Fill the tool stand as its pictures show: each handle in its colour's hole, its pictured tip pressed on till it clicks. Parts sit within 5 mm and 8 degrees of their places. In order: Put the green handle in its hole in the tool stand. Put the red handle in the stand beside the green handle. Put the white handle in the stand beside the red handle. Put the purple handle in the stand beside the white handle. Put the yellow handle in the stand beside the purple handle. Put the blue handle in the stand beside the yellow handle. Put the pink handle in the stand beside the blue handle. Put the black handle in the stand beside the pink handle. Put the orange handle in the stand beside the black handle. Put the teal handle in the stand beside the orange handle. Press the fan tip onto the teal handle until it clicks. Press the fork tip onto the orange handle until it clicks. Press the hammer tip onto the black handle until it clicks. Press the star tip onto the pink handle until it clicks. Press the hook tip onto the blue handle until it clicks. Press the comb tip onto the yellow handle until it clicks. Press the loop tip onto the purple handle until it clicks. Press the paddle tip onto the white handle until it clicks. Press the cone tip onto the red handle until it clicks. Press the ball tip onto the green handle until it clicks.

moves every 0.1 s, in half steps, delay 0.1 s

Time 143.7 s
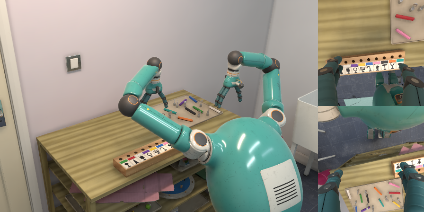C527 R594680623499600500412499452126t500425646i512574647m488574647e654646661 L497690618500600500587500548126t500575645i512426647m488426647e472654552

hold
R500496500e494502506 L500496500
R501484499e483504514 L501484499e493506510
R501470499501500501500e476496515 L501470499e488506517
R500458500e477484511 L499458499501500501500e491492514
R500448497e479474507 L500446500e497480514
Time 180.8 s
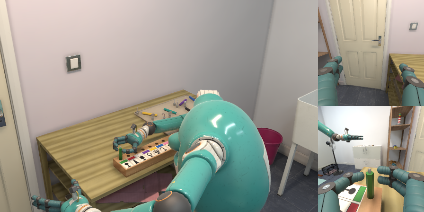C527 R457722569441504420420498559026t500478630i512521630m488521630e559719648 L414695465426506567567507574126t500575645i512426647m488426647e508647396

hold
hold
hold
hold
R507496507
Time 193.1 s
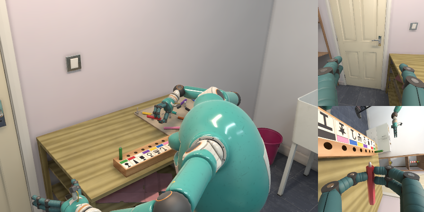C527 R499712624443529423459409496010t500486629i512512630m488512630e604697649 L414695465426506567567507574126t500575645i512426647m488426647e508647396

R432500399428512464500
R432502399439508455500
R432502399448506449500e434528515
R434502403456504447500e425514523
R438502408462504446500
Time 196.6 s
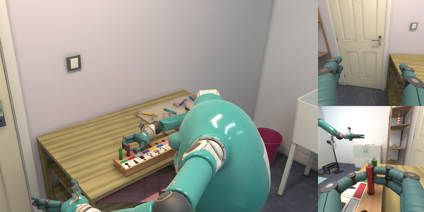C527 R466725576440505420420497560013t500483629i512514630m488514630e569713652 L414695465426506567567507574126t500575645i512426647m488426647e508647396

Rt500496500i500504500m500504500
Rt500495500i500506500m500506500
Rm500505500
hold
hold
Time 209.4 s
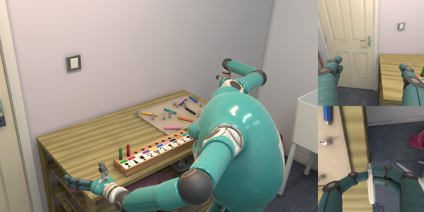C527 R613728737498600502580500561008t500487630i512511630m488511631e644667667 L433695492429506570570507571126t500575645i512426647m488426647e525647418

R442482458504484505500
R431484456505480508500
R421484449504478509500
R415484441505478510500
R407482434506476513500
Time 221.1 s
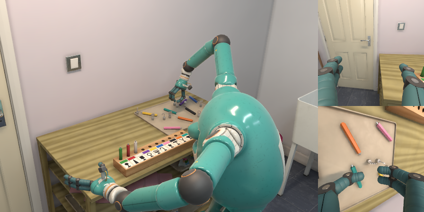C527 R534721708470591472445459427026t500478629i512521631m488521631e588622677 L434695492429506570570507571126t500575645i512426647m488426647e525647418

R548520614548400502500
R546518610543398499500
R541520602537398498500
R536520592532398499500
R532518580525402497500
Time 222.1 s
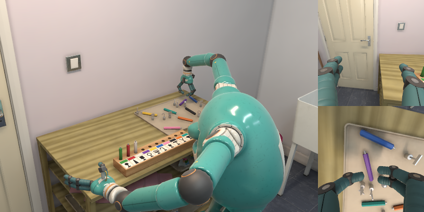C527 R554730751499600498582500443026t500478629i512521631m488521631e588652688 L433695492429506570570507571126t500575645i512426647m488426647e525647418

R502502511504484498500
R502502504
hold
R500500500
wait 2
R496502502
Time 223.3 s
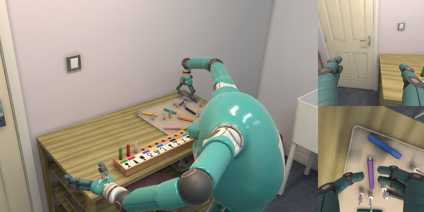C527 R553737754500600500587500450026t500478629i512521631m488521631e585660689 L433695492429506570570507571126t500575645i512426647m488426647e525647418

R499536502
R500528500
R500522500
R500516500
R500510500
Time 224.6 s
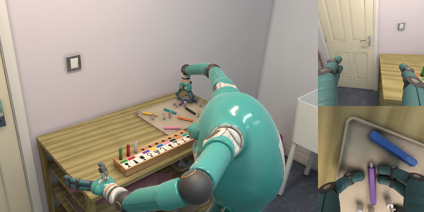C527 R553745754500600500587500450020t500482629i512518630m488518630e583666689 L434695492429506570570507571126t500575645i512426647m488426647e525647418

R501504498t500503500i500495500m500495500
Ri500495500m500495500
Rt500502501m500495501
Rt500498500i500501500m500500501
Rt500504497i500497498m500497498
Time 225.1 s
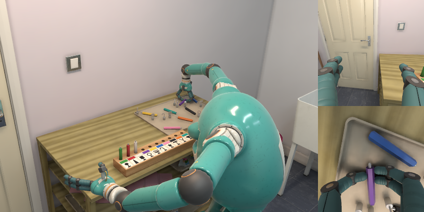C527 R553745754500600500587500450013t500483629i512514631m488513631e584666689 L434695492429506570570507571126t500575645i512426647m488426647e525647418

Rt500510494i500492495m500492495
Rt500514492i500489494m500489494
Rt500512493m500490495
Rt500513493i500489495m500489495
hold
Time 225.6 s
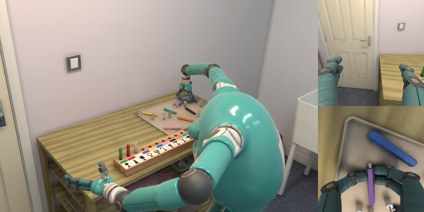C527 R553745754500600500587500450010t500486628i512513629m488512629e584666689 L433695492429506570570507571126t500575645i512426647m488426647e525647418

hold
R500486500
R500470500
R500448500
R499436497
R497430493496504502500
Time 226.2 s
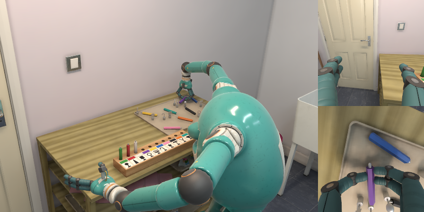C527 R553737754500600500587500450010t500486628i512512629m488512630e585659689 L433695492429506570570507571126t500575645i512426647m488426647e525647418

R494436484491508504500
R488452474485514505500
R483470463479520508500
R480480449470528509500
R476482437464534508500
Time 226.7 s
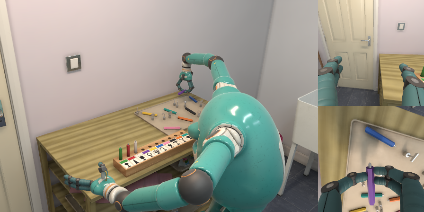C527 R549724747494599487579497439010t500486628i512512629m488512630e586653688 L433695492429506570570507571126t500575645i512426647m488426647e525647418

R469482423456540505500
R463482410450544504500
R459482398446548499500
R456482387443552492500
R453484380440552486500
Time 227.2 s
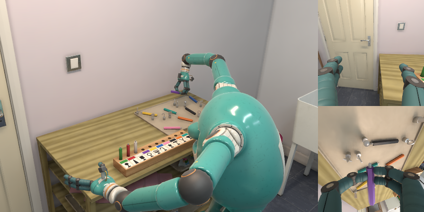C527 R539719722478585452550467420010t500486628i512512629m488512630e589649688 L433695492429506570570507571126t500575645i512426647m488426647e525647418

R452484379437550479500
R450484378437546476500
R450484378435540472500
R450486378434536470500
R450488378433532467500
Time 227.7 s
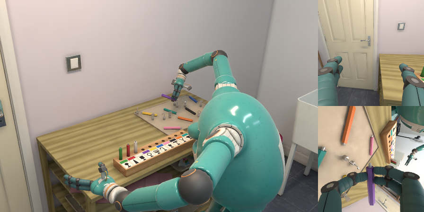C527 R525714688465553423505419442010t500486628i512512629m488512630e589645687 L433695492429506570570507571126t500575645i512426647m488426647e525647418

R450492378433526464500
R448494377434522462500
R448496377439516458500
R449498375446512454500
R449500375453508451500
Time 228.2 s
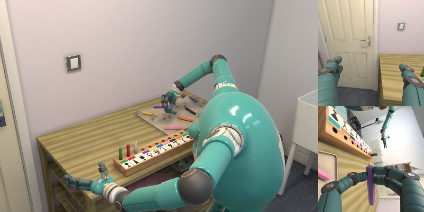C527 R511711655459515410464407500010t500486628i512512629m488512630e589656689 L433695492429506570570507571126t500575645i512426647m488426647e525647418

R449502375460506448500
R449502375466504445500
R448502377471504441500
R451502381476502442500
R453502387478502445500
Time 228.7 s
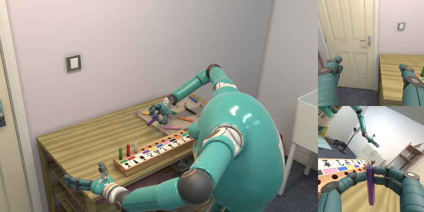C527 R497711621459504409425442532010t500486628i512512629m488512630e581670689 L433695492429506570570507571126t500575645i512426647m488426647e525647418

R458502399479502451500
R462500411481502455500
R469500426484502461500
R475502439487502468500
R480506454490502475500
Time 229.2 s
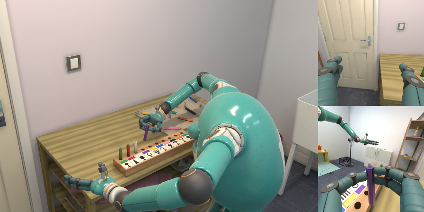C527 R486711596459503409410484540010t500486628i512512629m488512630e568680686 L433695492429506570570507571126t500575645i512426647m488426647e525647418

R485510464492502479500
R492514479495502485500
R496514491497500493500
R498508499499500497500
hold
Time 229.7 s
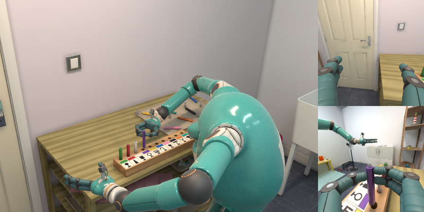C527 R483714590458504409409500542010t500486628i512512629m488512630e563683685 L433695492429506570570507571126t500575645i512426647m488426647e525647418

R500500500
hold
hold
R497502498
R495506497502500504500
R495510497
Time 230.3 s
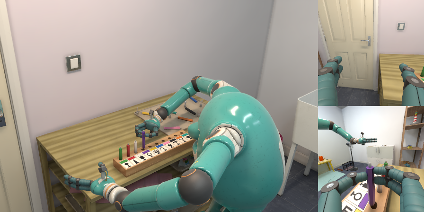C527 R483714589458505409409499542010t500486628i512512629m488512630e563683684 L433695492429506570570507571126t500575645i512426647m488426647e525647418

R496512500502500501500
R498514499
R500516500
R501522503
R500524504
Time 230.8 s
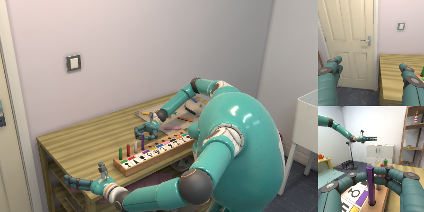C527 R482719589458505409409498542010t500486628i512512629m488512630e562686684 L433695492429506570570507571126t500575645i512426647m488426647e525647418

R501526503
R502524501
R500518500
R500512500
hold
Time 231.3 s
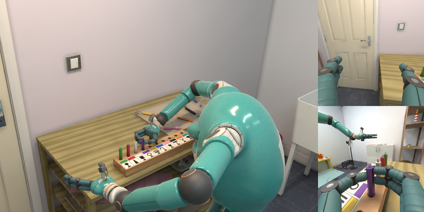C527 R483724590458505409409498542010t500486628i512512629m488512630e562689682 L433695492429506570570507571126t500575645i512426647m488426647e525647418

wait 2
Rt500507496i500495498m500494497
Rt500500499i500499500m500499500
Rt500499500i500501500m500501500
Rt500498500i500503500m500503500
Rt500497500i500504500m500504500
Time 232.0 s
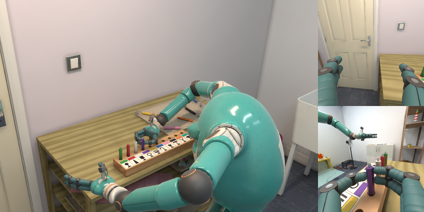C527 R483724590458505409409498542013t500483629i512513630m488513630e562689682 L433695492429506570570507571126t500575645i512426647m488426647e525647418

Rt500494500i500506500m500507500
Ri500506500
Rt500497500
hold
Rt500500501i500501501
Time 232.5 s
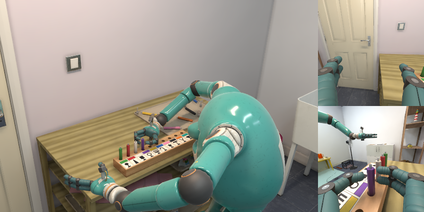C527 R483724590458505409409498542025t500478629i512520630m488520630e562689682 L433695492429506570570507571126t500575645i512426647m488426647e525647418

hold
hold
hold
hold
hold
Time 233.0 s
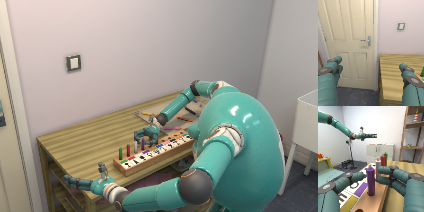C527 R483724590458505409409498542026t500478630i512521631m488521630e562689682 L433695492429506570570507571126t500575645i512426647m488426647e525647418

hold
hold
hold
hold
R499498502
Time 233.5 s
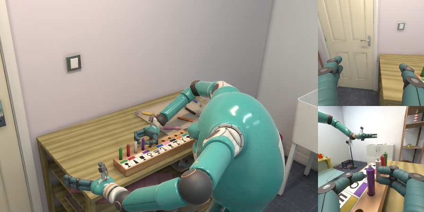C527 R483724590458505409409498542026t500478630i512521631m488521630e562689682 L433695492429506570570507571126t500575645i512426647m488426647e525647418

R504490509
R508478517
R509466527502502501500
R505462537503506499500
R490472546507516500500
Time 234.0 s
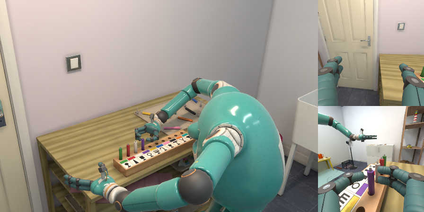C527 R484719594457506410410497543026t500478630i512521631m488521630e566682686 L433695492429506570570507571126t500575645i512426647m488426647e525647418

R471484557513530499500
R451492580520546494500
R439496603528560489500
R435498632531572484500
R440500654534578477500
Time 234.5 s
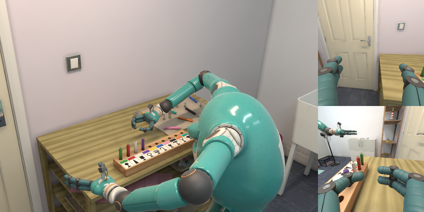C527 R472715617426524436433491574026t500478630i512521631m488521630e578675688 L433695492429506570570507571126t500575645i512426647m488426647e525647418

R454500668534580469500
R470500673531578463500e498456503
R488506671523574457500e482442503
R503510663516568453500
R518518649507562448500
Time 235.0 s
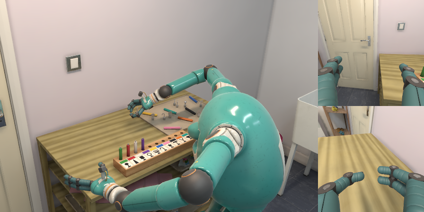C527 R464717665420560505492480598026t500478630i512521631m488521630e577664689 L433695492429506570570507571126t500575645i512426647m488426647e525647418

R531522636499556442500
R541528619488548440500
R544528602480540442500
R545528581473530445500
R544528564470522450500
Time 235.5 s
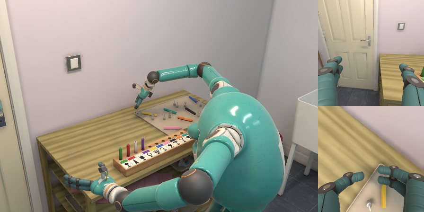C527 R475724697469592523525484595026t500478630i512521631m488521630e567665688 L433695492429506570570507571126t500575645i512426647m488426647e525647418

R537528545471514460500
R527526532473508471500
R518520521481506481500
R510512511489502491500
R504504505496500495500
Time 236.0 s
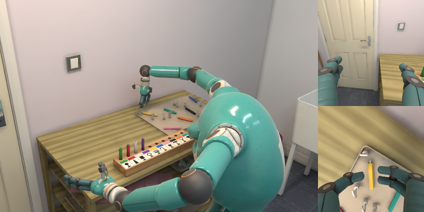C527 R484731706499600501532500595026t500478630i512521631m488521630e557670685 L433695492429506570570507571126t500575645i512426647m488426647e525647418

hold
hold
hold
R503502499
R505506496
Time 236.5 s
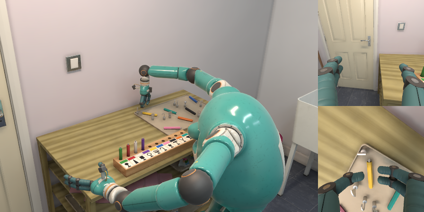C527 R485731706500600500532500595026t500478630i512521631m488521630e556670685 L433695492429506570570507571126t500575645i512426647m488426647e525647418

R504516493
R505526492
R506538494
R502542497
R501540498
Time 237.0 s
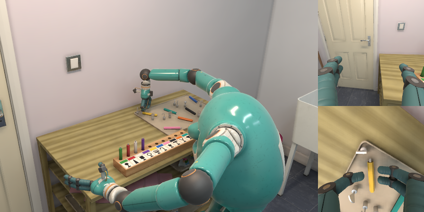C527 R486739705501600500532500595026t500478630i512521631m488521630e558673685 L434695492429506570570507571126t500575645i512426647m488426647e525647418

R501534498499498502500
R500526500
R500518500
R500512500
R500510500
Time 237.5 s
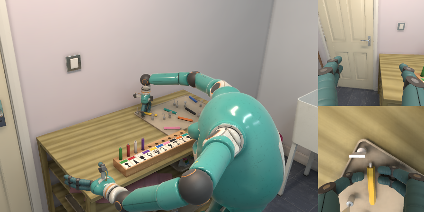C527 R486745705500600500531500595026t500478630i512521631m488521630e558676685 L433695492429506570570507571126t500575645i512426647m488426647e525647418

hold
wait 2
Rt500504500i500496500m500497501
Rt500505500i500495500m500496500
R500504500
Rt500503501i500496501m500496501
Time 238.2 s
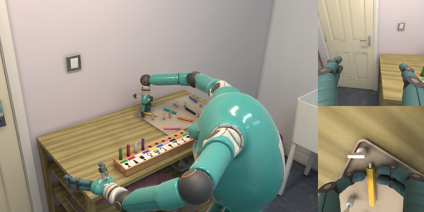C527 R486745705500600500531500595019t500482629i512517630m488518630e558676685 L434695492429506570570507571126t500575645i512426647m488426647e525647418

Rt500502501i500496501m500496501
Rt500502501i500496501m500496501
Rt500498500i500495500m500495500
Rt500501498i500498499m500498499
R501504498t500508496i500494497m500495497
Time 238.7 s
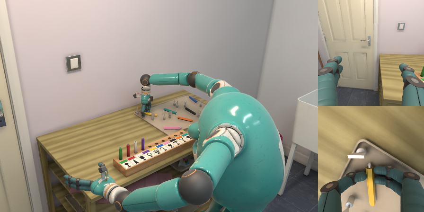C527 R486745705500600500531500595013t500482629i512513631m488513630e558676685 L434695492429506570570507571126t500575645i512426647m488426647e525647418

Rt500514492i500491495m500492495
Rt500514492i500490495m500490495
Rt500514492i500488494m500489495
hold
hold
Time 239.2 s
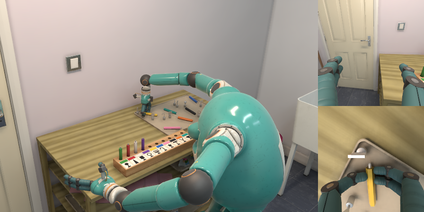C527 R486745705500600500531500595010t500485628i512512630m488512630e558676685 L434695492429506570570507571126t500575645i512426647m488426647e525647418

R500486500
R500468500
R500446500
R500434496499498502500
R501432484495490504500
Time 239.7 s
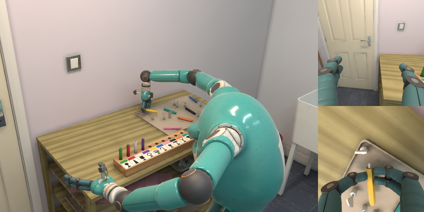C527 R486735704499600499530501595010t500485629i512512630m488512630e559672686 L433695492429505570570507571126t500575645i512426647m488426647e525647418

R503440473491480506500
R505454456487466513500
R505466437481454519500
R508472417478448526500
R509472401474444533500
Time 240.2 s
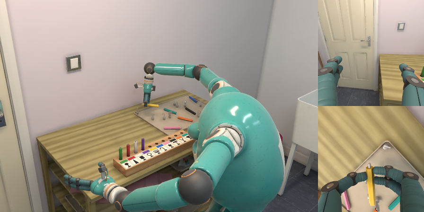C527 R487723689487598484495516599010t500485629i512512630m488512630e569666688 L433695492429506570570507571126t500575645i512426647m488426647e525647418

R509472389473444542500e559472507
R508474384473446547500
R509474382477448551500
R510478381479450555500
R508482379479456558500
